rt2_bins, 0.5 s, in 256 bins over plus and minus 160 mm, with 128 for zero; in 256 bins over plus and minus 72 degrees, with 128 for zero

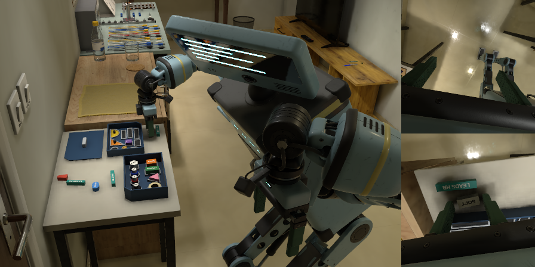R 303 -550 807, -1 1 -100, 9 100 1, 52. L 297 361 1095, 0 0 -100, 0 -100 0, 110. Base. Camera 636 839 1641, -32 -80 -52, -93 37 0

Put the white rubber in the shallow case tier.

0 128 128 123 128 128 128 133 128 128 128 128 128 128 0 128 128 128
